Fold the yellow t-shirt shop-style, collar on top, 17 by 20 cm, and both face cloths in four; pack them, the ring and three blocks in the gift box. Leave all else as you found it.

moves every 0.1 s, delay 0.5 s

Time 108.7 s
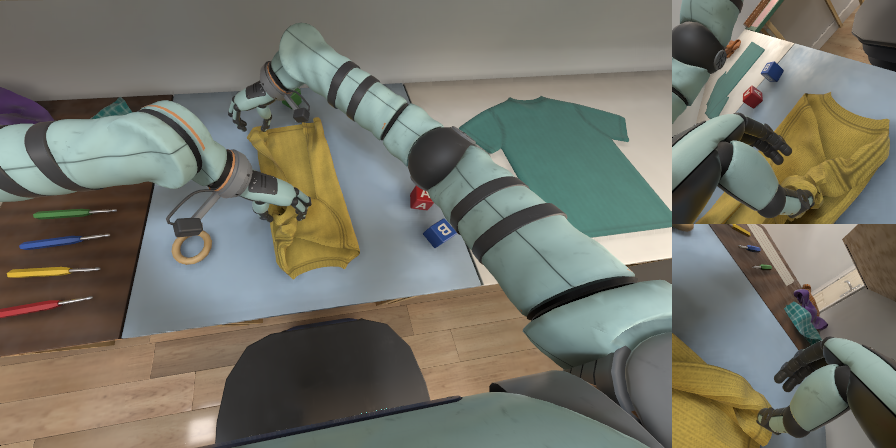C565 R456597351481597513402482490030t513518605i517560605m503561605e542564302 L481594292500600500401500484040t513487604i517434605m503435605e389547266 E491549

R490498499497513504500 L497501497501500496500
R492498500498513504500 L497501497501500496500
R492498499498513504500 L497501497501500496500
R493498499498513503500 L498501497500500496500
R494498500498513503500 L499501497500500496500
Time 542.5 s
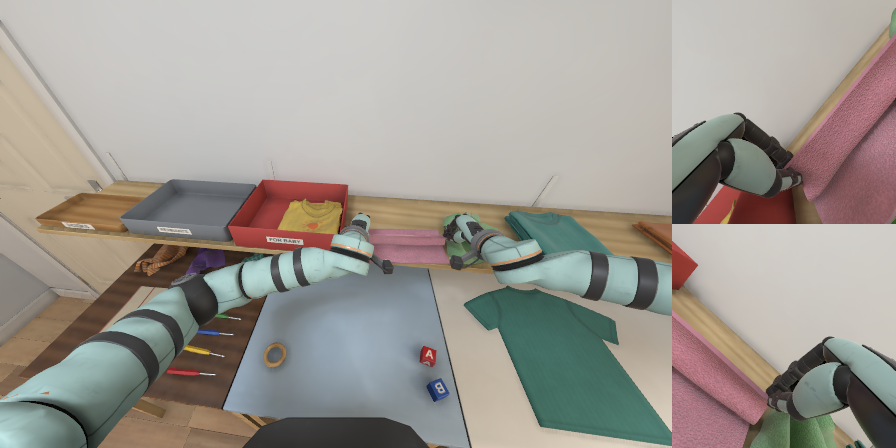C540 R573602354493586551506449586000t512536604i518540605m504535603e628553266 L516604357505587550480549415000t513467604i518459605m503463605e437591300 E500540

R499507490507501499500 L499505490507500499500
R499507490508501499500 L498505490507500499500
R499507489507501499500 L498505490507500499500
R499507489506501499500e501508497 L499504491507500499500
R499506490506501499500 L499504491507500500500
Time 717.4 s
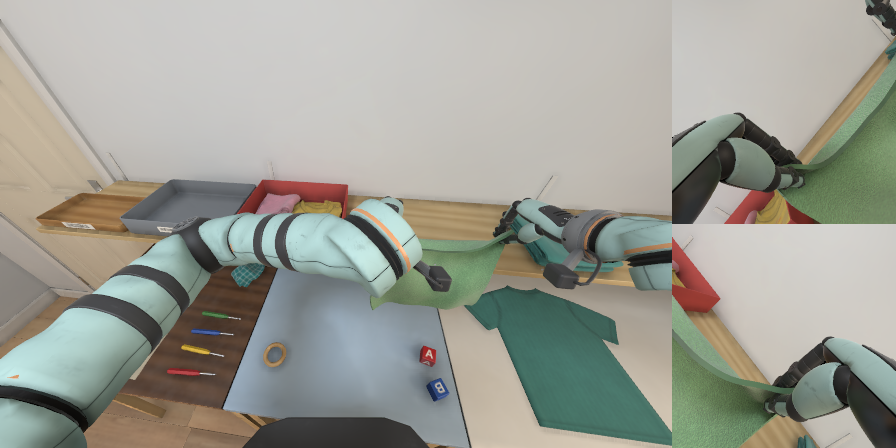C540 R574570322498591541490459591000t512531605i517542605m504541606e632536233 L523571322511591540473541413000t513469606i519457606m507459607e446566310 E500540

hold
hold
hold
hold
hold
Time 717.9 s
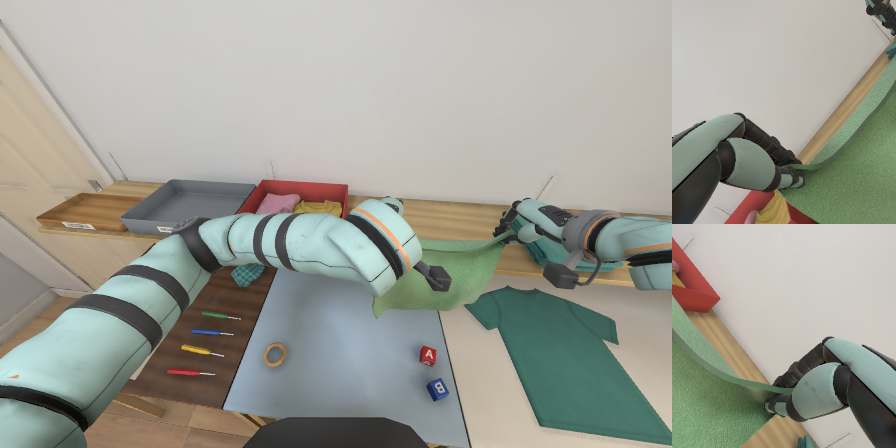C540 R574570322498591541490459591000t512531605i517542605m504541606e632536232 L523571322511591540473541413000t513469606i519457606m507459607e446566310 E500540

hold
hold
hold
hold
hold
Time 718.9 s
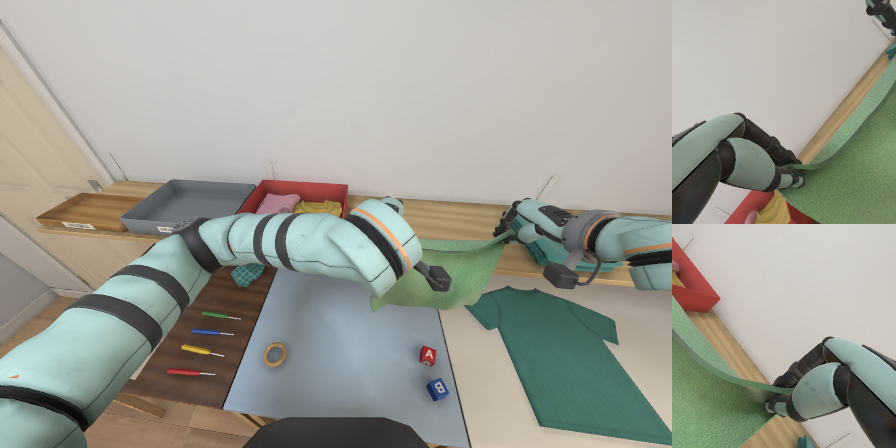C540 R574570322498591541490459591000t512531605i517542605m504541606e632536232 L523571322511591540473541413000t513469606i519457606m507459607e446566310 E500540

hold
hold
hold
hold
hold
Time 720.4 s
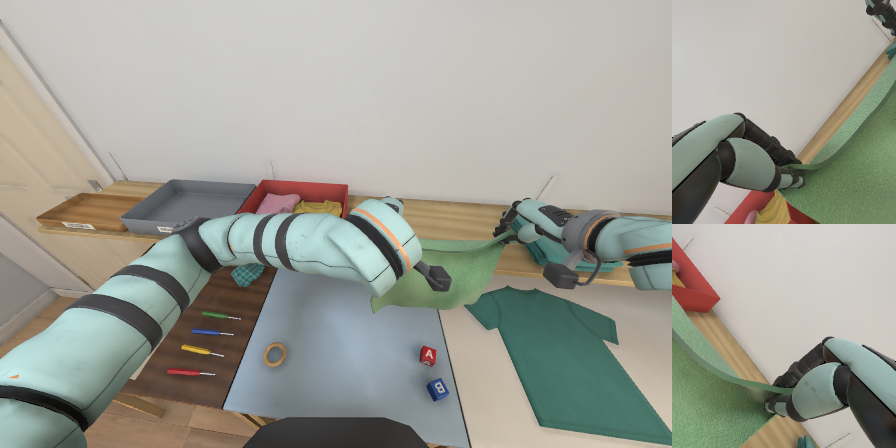C540 R574570322498591541490459591000t512531605i517542605m504541606e632536232 L523571322511591540473541413000t513469606i519457606m507459607e446566310 E500540

R499508513 L499509513
R499508514 L499508515
R499508514 L499507515
R499506514 L500506515
R499504515499500500500 L500504515500499500500
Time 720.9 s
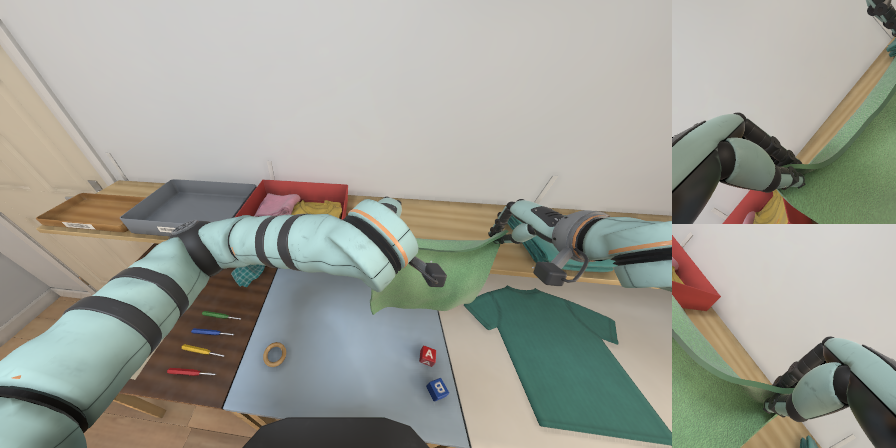C540 R574574325498591541490459591000t512531605i517542605m504541606e631532236 L523574326511591540473541413000t513469606i519457606m507459607e444568309 E500540

R500502516 L499503516499500500500
R500502517499500500500 L499502517498500500500
R499501517498500500500 L499502517498500500500
R499501517498500500500 L499501517
R499501518498500500500 L499500518498500500500
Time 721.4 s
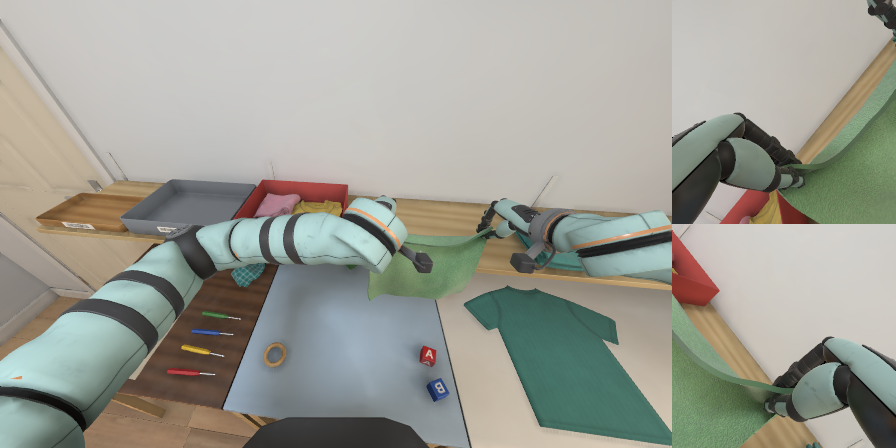C540 R574578334498591540490460591000t512531605i517542605m504541606e627524244 L524578335510591539473541413000t513469606i519457606m507459607e442570309 E500540

R499500518 L499500518
R499499518499500500500 L499500517498501500500
R499499517498499501500 L499499517
R500499517 L499499518499500499500
R500498517499500500500 L499499517499500499500
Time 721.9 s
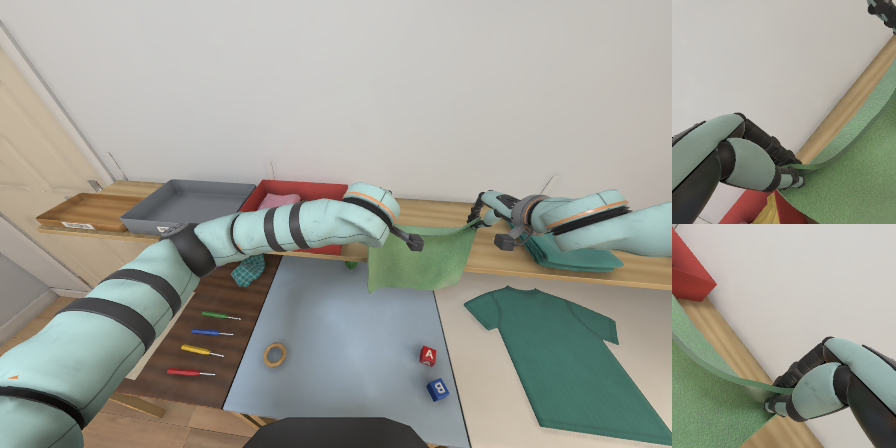C540 R575580344498593537490463592000t512531605i517542605m504541606e620518253 L524580345510593536473537411000t513469606i519457606m507459607e441568309 E500540

R499498517 L499499517499500500500e502493501
R499498518 L499499517
R499498518499500500500 L499499517
R499499517 L499498518500500500500
R499498517 L499498517499500500500
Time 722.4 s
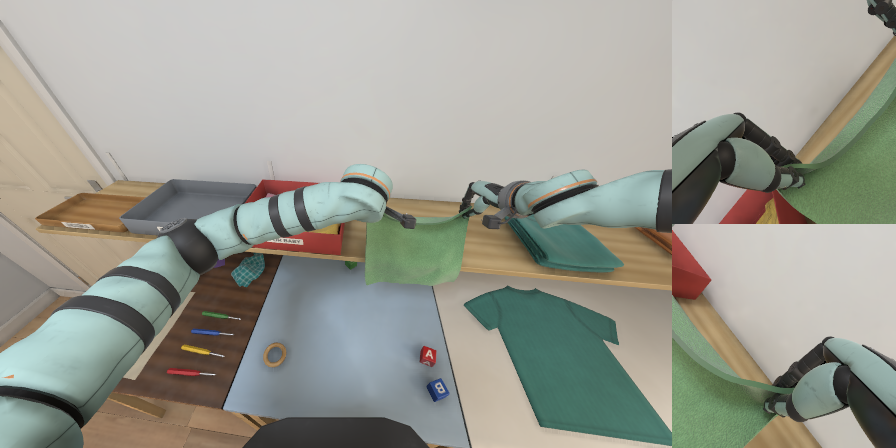C540 R575581355497594534489466593000t512531605i517541605m504541606e613514261 L524581356510594533472534410000t513469606i519457606m507459607e441567309 E500540

R500498516e489502513 L499498516
R500498514499500500500e494507512 L499498514
R500498511e499510509 L499498511500500500500
R499497507e501509507 L499498507
hold
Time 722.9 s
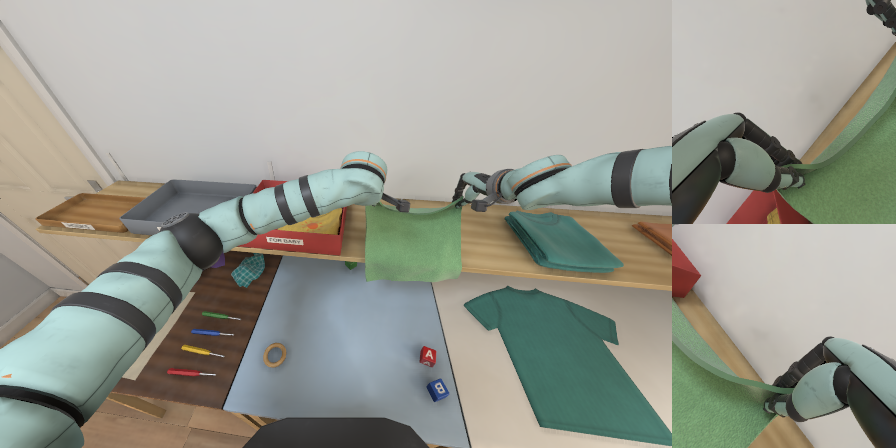C540 R575582365496595532489468594000t512531605i517541605m504541606e606513269 L524581366509595531472532410000t513469606i519457606m507459607e443564310 E500540

R499497499 L498498499
hold
R498498499
hold
L499499499
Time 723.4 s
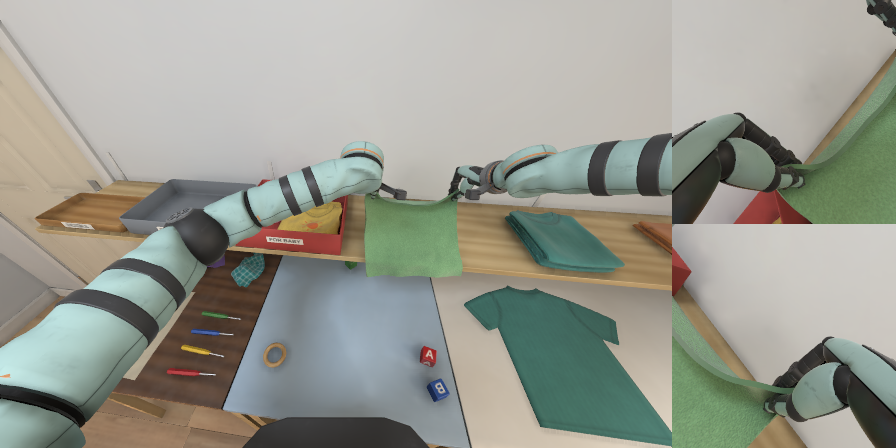C540 R575581371496595531489469594000t512531605i517541605m504541606e605515273 L524581372509595530472532409000t513469606i519457606m507459607e445562310 E500540

hold
hold
hold
hold
R499498499 L499498500
R499498501500499499500e500503503 L499498501
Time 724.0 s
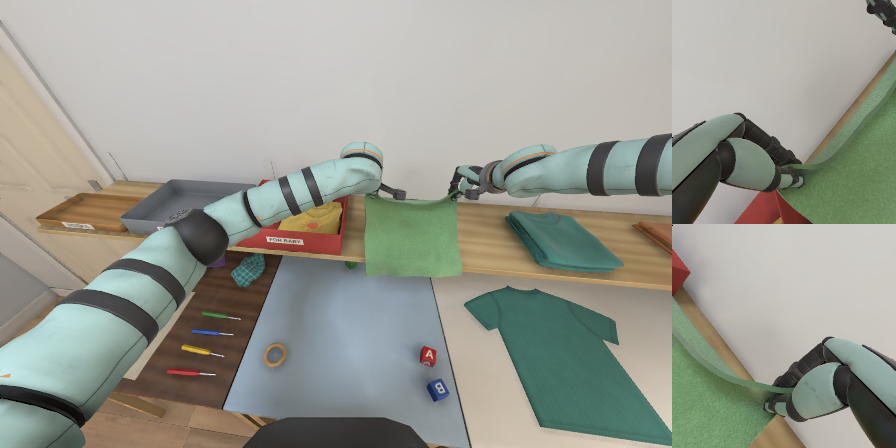C540 R575581371496595531489469594000t512531605i517541605m504541606e605516273 L524581372509595531472532409000t513469606i519457606m507459607e445562310 E500540

R498498503500498499500e500505504 L499498502499501499500
R499498503500498500500e500506504 L498499503
R499499504500497500500e500506504 L498499503
R499498503500497500500e500506505 L499498503
R498497502e500504503 L499498502
R499499501500499500500e500504503 L498499501
hold
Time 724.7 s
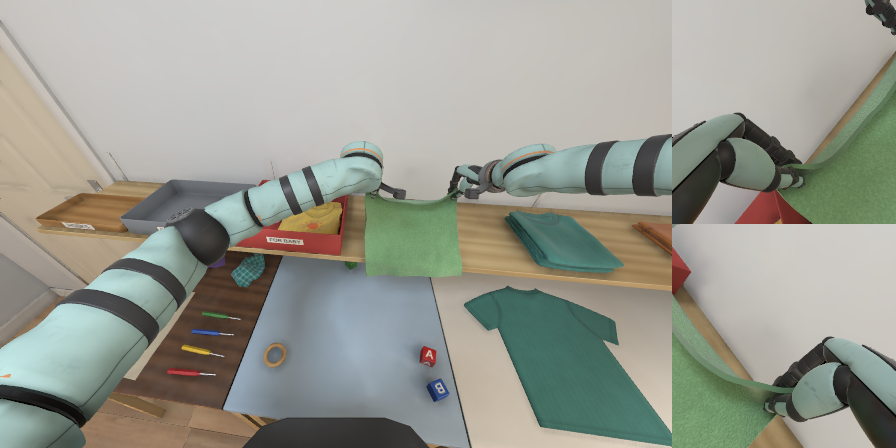C540 R575581372496595531487469594000t512531605i517541605m504541606e605517274 L524581373510595530472531409000t513469606i519457606m507459607e445562310 E500540

hold
hold
hold
hold
hold
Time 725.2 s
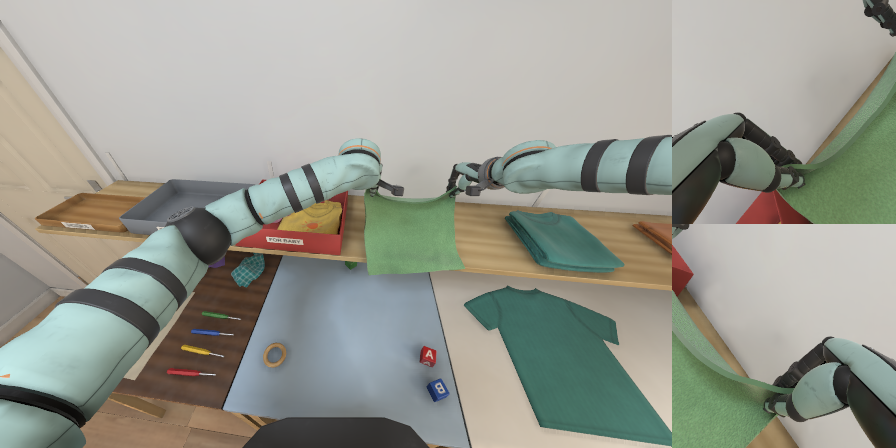C540 R575581374495595530484469594000t512531605i517542605m504541606e606519275 L524581375510595530472531409000t513469606i519457606m507459607e446562310 E500540

L499498499
L499498500
L499498501
L498498502
L498498503
L498498503
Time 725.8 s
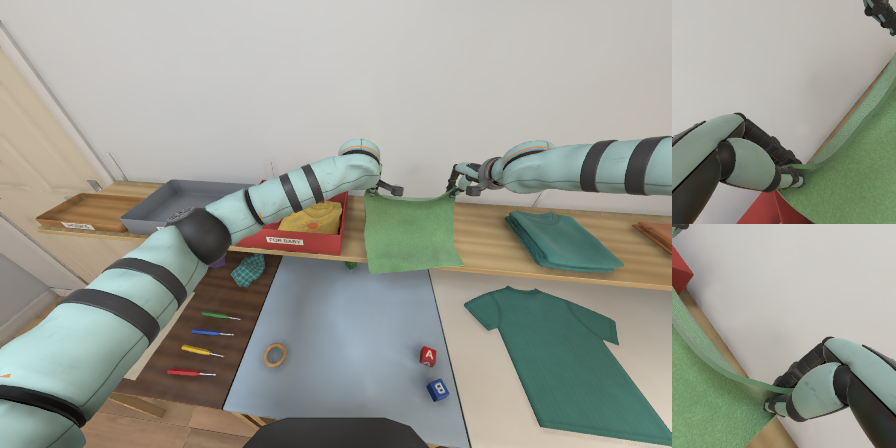C540 R575581374495595531484469594000t512531605i517542605m504541606e606519275 L524581375510595530472531409000t513469606i519457606m507459607e446562310 E500540

hold
L499498500
R498498498
hold
hold
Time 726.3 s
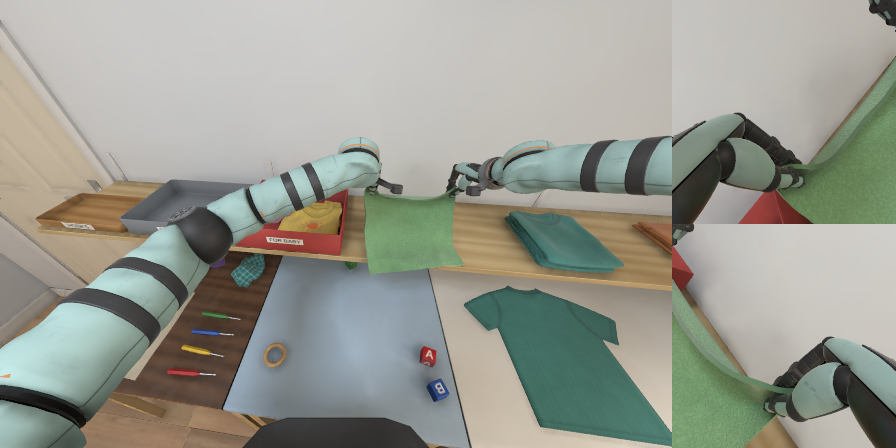C540 R575581374495595531484469594000t512531605i517542605m504541606e606519275 L524581377510595529472531409000t513469606i519457606m507459607e447561310 E500540

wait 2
R499500498 L498500496
R499501498500499500500 L498501494
R499502498 L499502491501498499500
R500503497501499500500 L499503488
R500504495501498500500 L499504486501498499500
R500505495501498500500 L499505485501497499500
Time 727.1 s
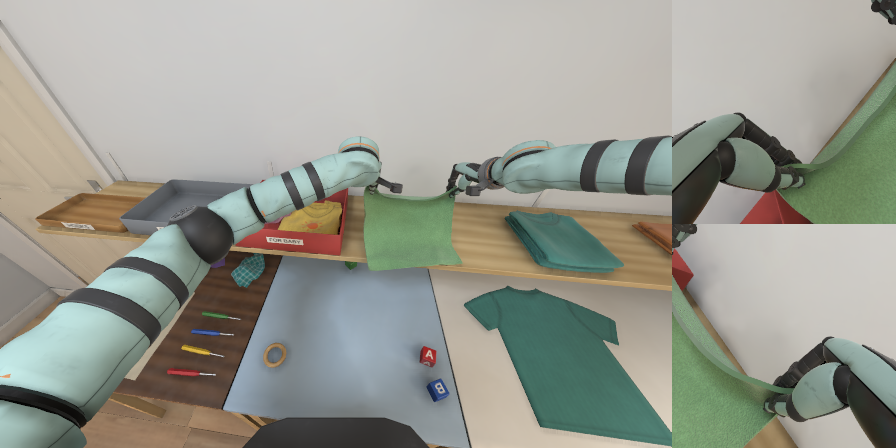C540 R575581374495595531484469594000t512531605i517542605m504541606e606520275 L524581377510595530472531409000t513469606i519457606m507459607e447562310 E500540

R500506494 L500506485501497500500
R500506494501499500500 L500506486501498500500
R501507494501498500500 L499507487503498499500
R501507493502498500500 L499508487504499499500
R500507492502499500500 L499507487505499499500e497507499
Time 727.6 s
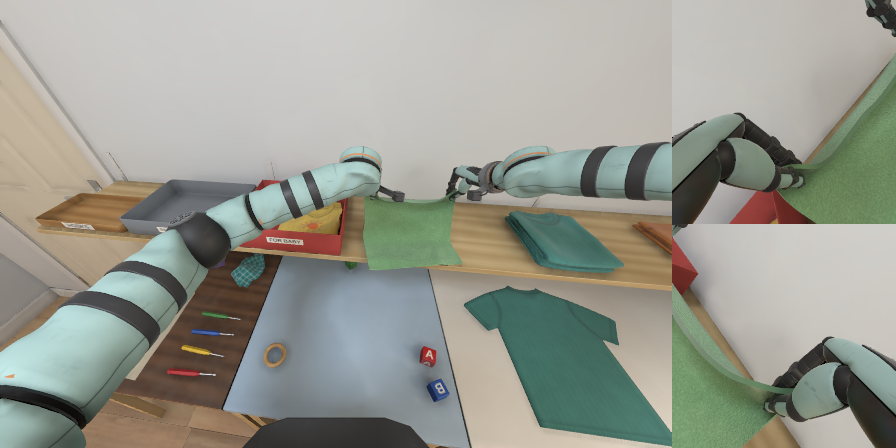C540 R576584373494595531482468593000t512531605i517542605m504541606e607521274 L524584372511594532475533409000t513469606i519457606m507459607e445565309 E500540

R499508490502499501500 L499508487505499499500
R499509489502499501500 L500509487505500500500
R500509488502498500500 L500509487505500500500
R500509487502498500500 L500509487505500499500
R500509487502499501500 L500510488505500499500
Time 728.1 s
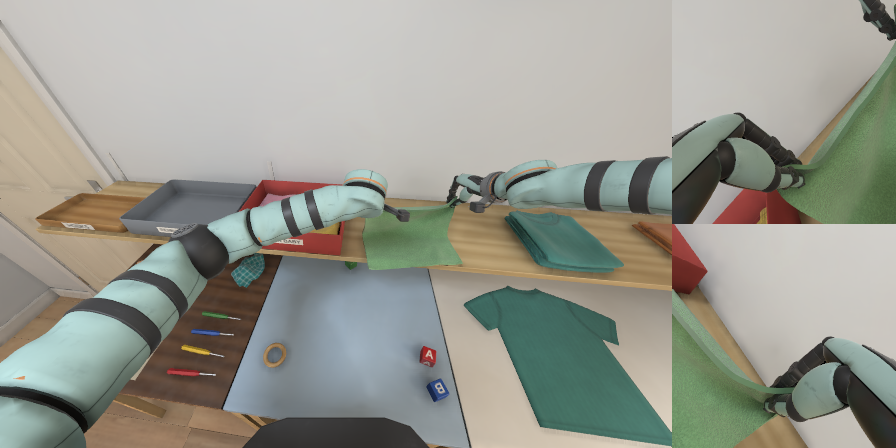C540 R577588371493594534479466592000t512531605i517542605m504541606e610523273 L525588365511592537479538410000t513468606i519457606m507459607e443571308 E500540

R499508487502499501500 L499510489505499500500
R499508487502498500500 L499509490505499500500
R499506489 L499506492
R499504492501499500500 L499504494502500499500
L499502497
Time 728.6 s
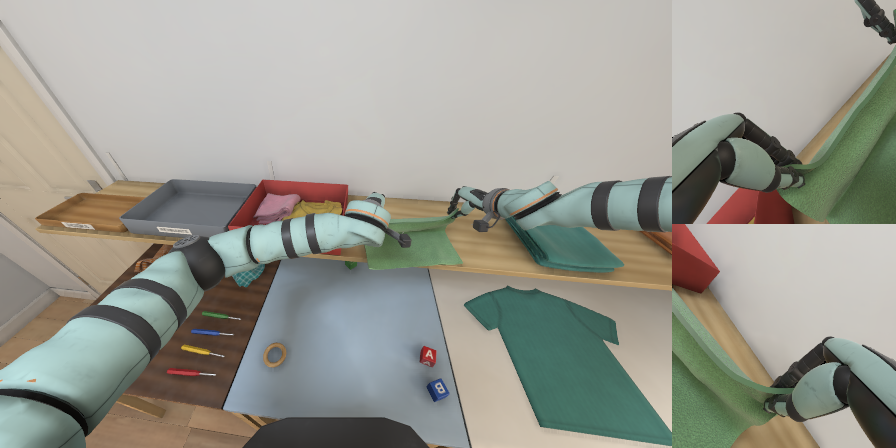C540 R577594365491592537477462590000t512531605i517542605m504541606e612524271 L525594359512588546480547414000t513468606i519457606m507459607e441577307 E500540

L499500499501500500500
hold
hold
R499498498
hold
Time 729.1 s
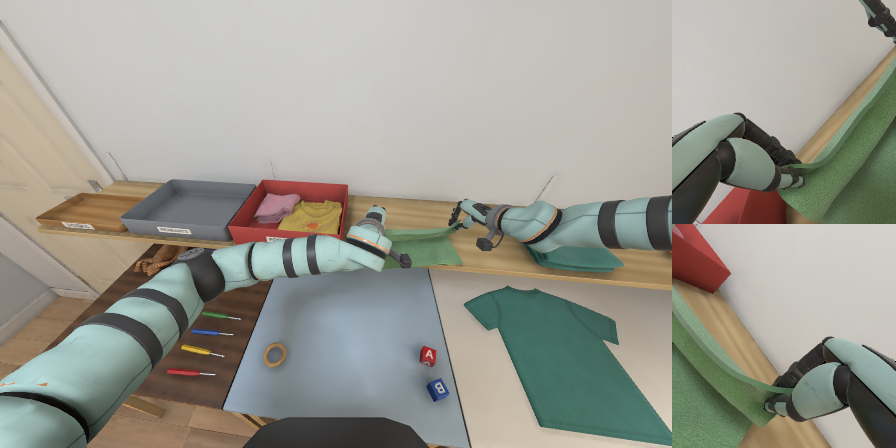C540 R577598360489591539476459588000t512531605i517542605m504541606e613524270 L525598356512585552481553417000t513468606i519457606m507459607e441581305 E500540

R499499498 L499499498
R499500497501500500500 L499500496501500500500
R499502495 L499502494503500500500
R500504493501501501500e498499502 L499505493504500499500
R500506491502501501500e498499502 L499507491504499499500
R500507490502500500500e499500501 L499507490505499499500
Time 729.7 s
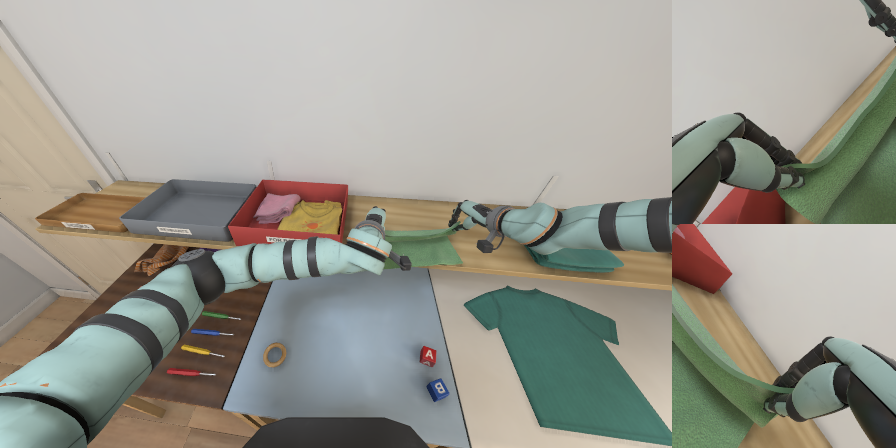C540 R577598360489591539476459588000t512531605i517542605m504541606e613524269 L526598356512585552481553418000t513468606i519457606m507459607e441581305 E500540

R500507490502500500500e500501501 L500508490506500500500
R500507490502500501500e500502501 L500508490505500500500
R500507490e500501501 L500507490505499499500
R500507490502500500500e499502502 L500507490505499499500
R499506490502499500500e498501503 L500507489505500499500
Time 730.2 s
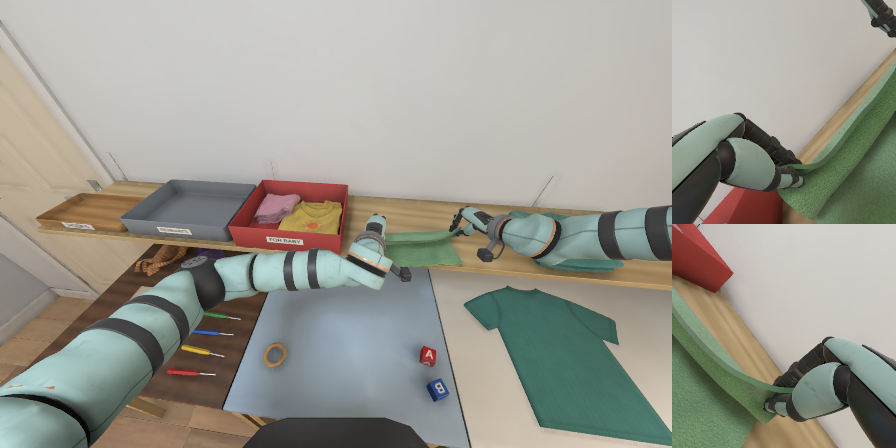C540 R578602357489590542477457587000t512531605i517542605m504541606e613524270 L526602353512580558482559422000t513468606i519457606m507459607e441585303 E500540

R499507489502499501500e498501503 L499508489505500500500
R500506490502500501500e497501504 L499507490504500500500
R499506491502500500500e496500505 L500506491504500499500
R499505492e497501504 L500505492503500499500
R499502494501500500500e499501502 L499503494502499500500
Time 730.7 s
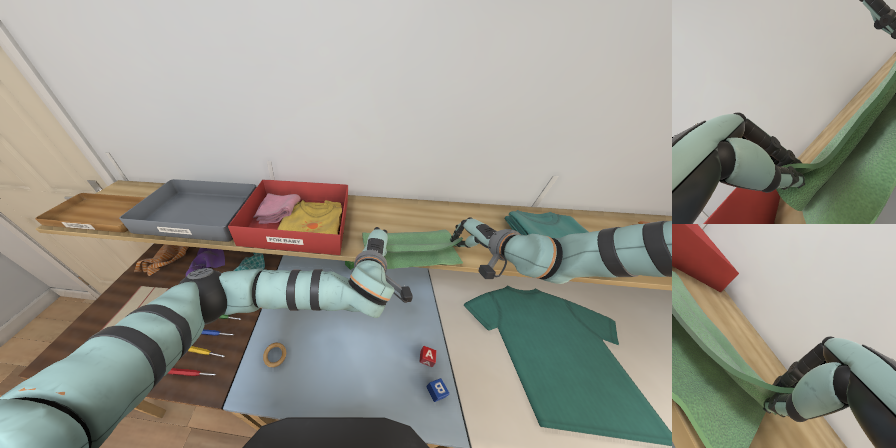C540 R578606352488588545477453585000t512531605i517542605m504541606e613524270 L526606348512574566483567428000t513468606i519457606m507459607e441591301 E500540

R499500496e499502502 L499501496
R499499497e499500501 L499500498501500500500
hold
hold
hold
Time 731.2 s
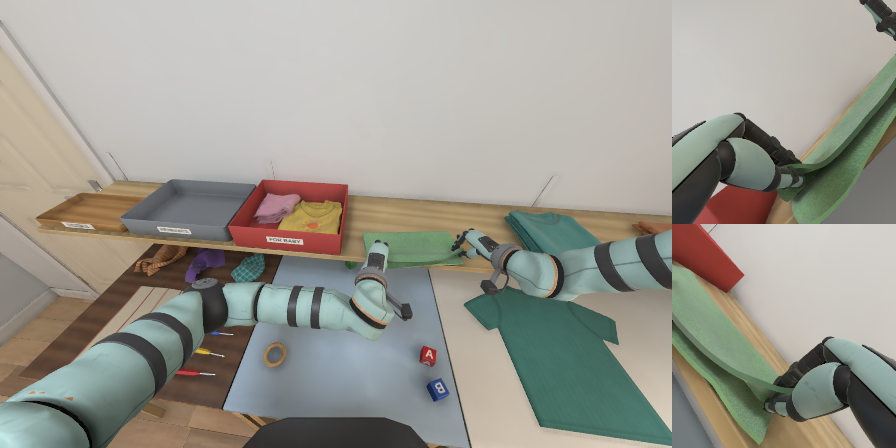C540 R578610348487587548477450584000t512531605i517542605m504541606e612524272 L527610344512570570484571432000t513468606i519457606m507459607e442594299 E500540

R499498499t502521491i499488494m499496496 Lt502477490i497513494m497508495
R499497499499499500500t501507496i501501499m499506499 L499497498t501492496i498500499m497497498
R499497499498499499500t500490499i500516501m499515501e503501497 L499496498t500510499i499486500m498483500
R499497499498500499500t500483500i499520501m500518501e504501496 Lt501517499i501481500m500480500
R499497499499500500500t500481500i498520499m500515500 Lt501520499i501480499m500483500
R499497499t500489500i499512499m500511499 Lt500512499i500489499m500489499
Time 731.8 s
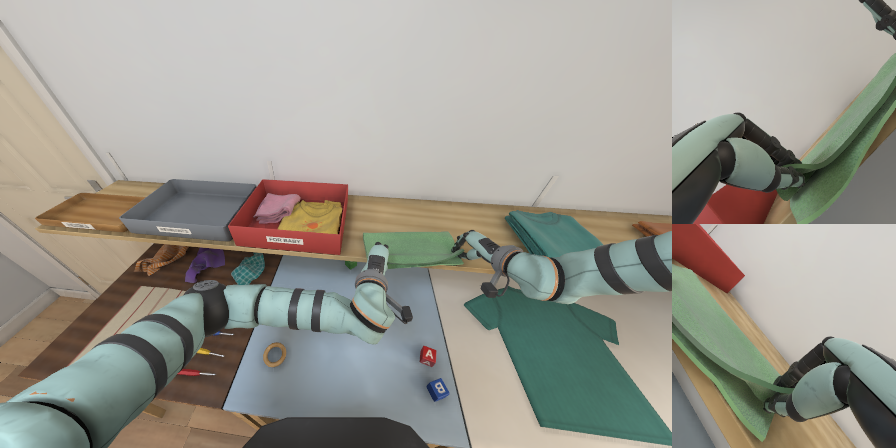C540 R578610348487587548477450584000t512531605i517542605m504541606e612524272 L527610344512569571484572432000t513468606i519457606m507459607e442594298 E500540

Ri499505500 Lm500495499
Ri500501500m500503500
L499498499t500499500
hold
hold
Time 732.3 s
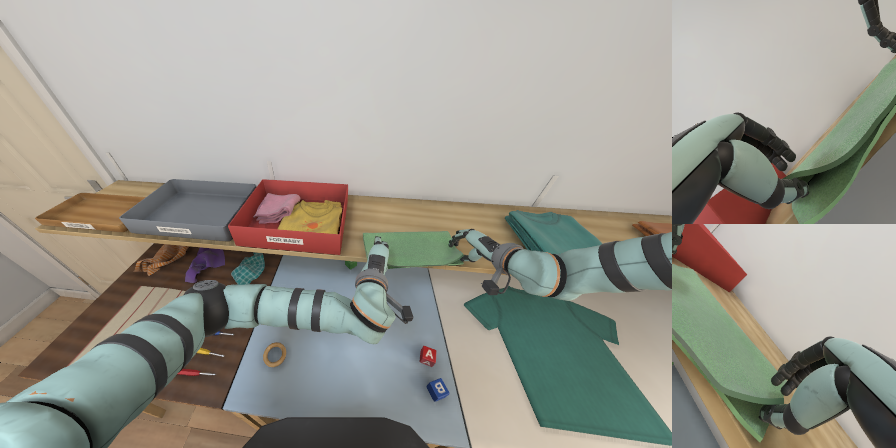C540 R578610348487588546476452585027t513519605i519559606m503558606e613524270 L527610344512569571484572432027t513481605i518440606m504441606e442594299 E500540

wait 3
R499498498499500500500 L498498498
R499498496e503501497 L498498496
R499497494499500499500e505501495 L498498493
R500497492498500499500e505500494 L498498491
R500497492497500499500e505499493 L497499491
R500498492497500499500 L497499491
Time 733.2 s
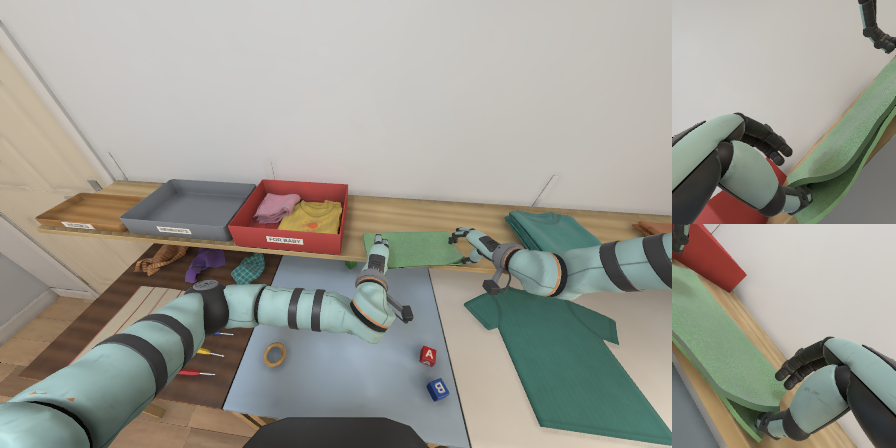C540 R579609348487588545476453585037t513514604i518564605m503564605e613524270 L527609343512569571484572433036t513485604i518436605m504436605e442594298 E500540

R500497492498500499500 L497498491
R500497492498500499500e504500493 L497498492e499501499
R500498494 L498499493
R500498495499500500500 L499499494
hold
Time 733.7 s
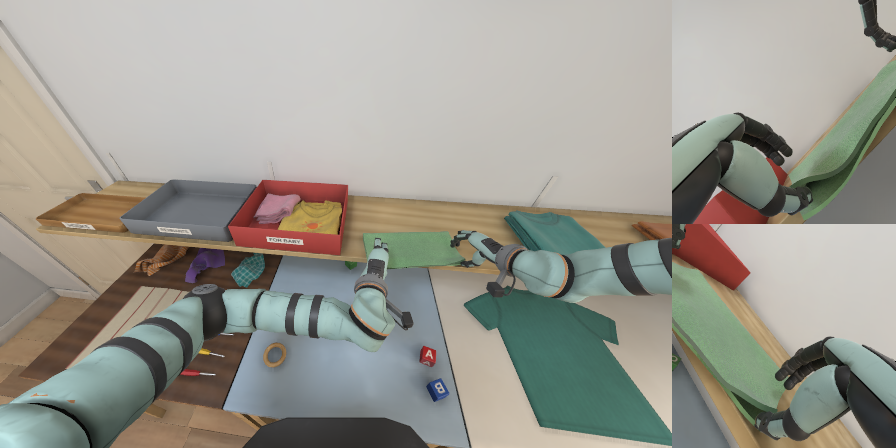C540 R579609345488590542476456587037t513514604i518564605m503564605e615524267 L526610340512569571484572432036t513485604i518436605m504436605e441596298 E500540

L498498499
hold
hold
hold
R500486488499497499500t500499500i500501500m500501500 L500499494501500498500
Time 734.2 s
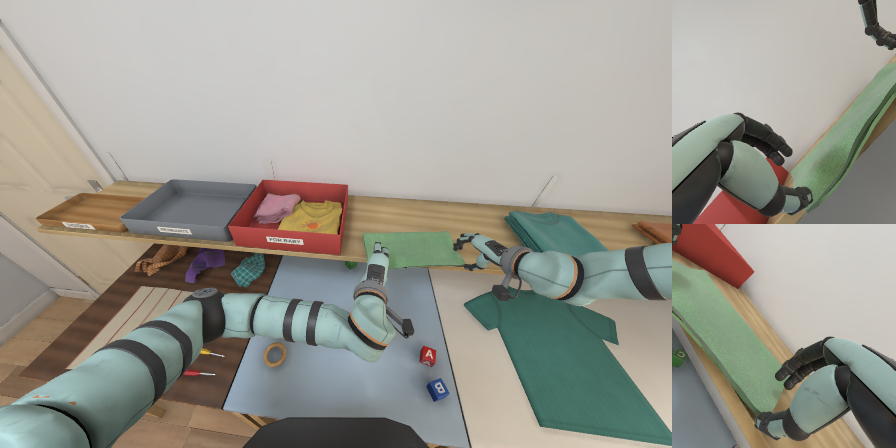C540 R580609342489591539475459588037t513514604i518564605m503564605e617523264 L526610337512569571484572433036t513485604i518436605m504436605e441598297 E500540

R501473477498495499500 L500499490502501497500
R500470471499493499500 L501498488503500497500
R498472470499493499500i500501500 L501499489503499498500
R496476472499493500500e508494464 L502500491503499498500
R495479474499492500500e503492468 L502501493503498499500
R496481475498492500500 L502502494503497500500
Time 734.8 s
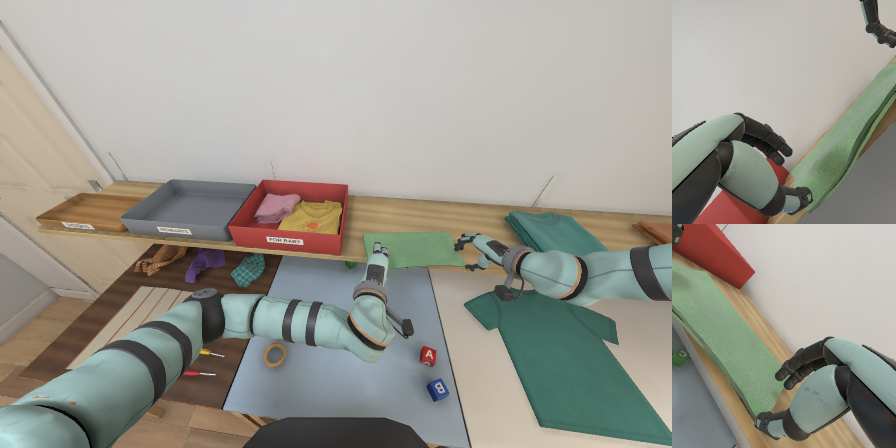C540 R580605339489592538472460588037t513514604i518564605m503564605e620521256 L526610335514569571485573433036t513485604i518436605m504436605e441599295 E500540

R497484480498491499500 L502501494503497499500
R498490488497490498500 L502500494503498499500
R499495497496488497500 L503500494503498499500
R499497504495487496500 L503500495503498500500
R499498510495486496500 L502500497503498500500e506500499
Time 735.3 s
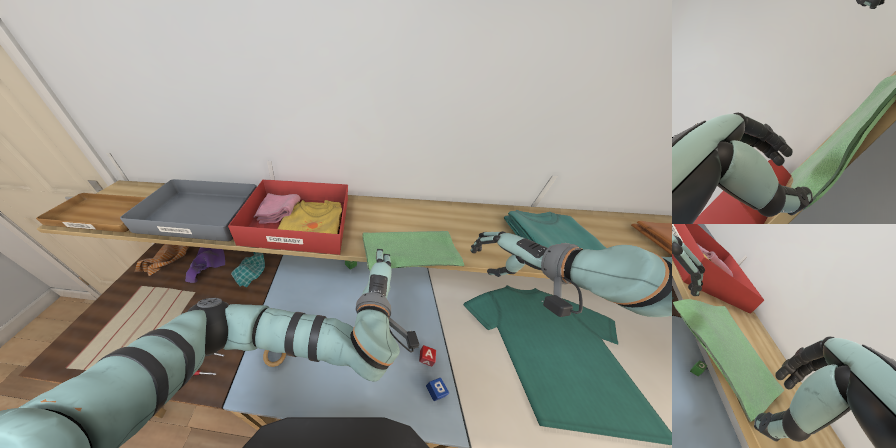C540 R579594326485592535462461584039t512514604i518565605m503565605e624518241 L527610332514564575488576437036t513485604i517436605m504436605e443602294 E500540

R499498515495486496500 L501501497
R498497517495487495500 L501500497502499500500
R498498517495487495500 L501500497502498500500
R498498518496487496500 L501500496502498499500
R499498518496487496500 L501499496503499499500
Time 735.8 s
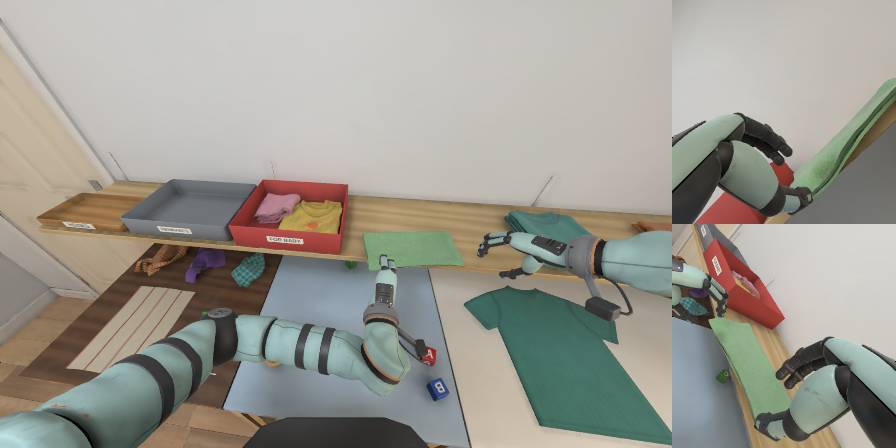C540 R579589322482595525442470575039t512514604i518565605m503565605e629525235 L529611329511560580492580441036t513485604i518436605m504436605e447605291 E500540

R499500519497486496500 L501499497503499500500
R499504520498486497500 L501500497502498500500
R499507523499486497500 L501500497502498500500
R499510525499486497500 L501500497502498500500
R499512525499485497500 L502499497502498499500
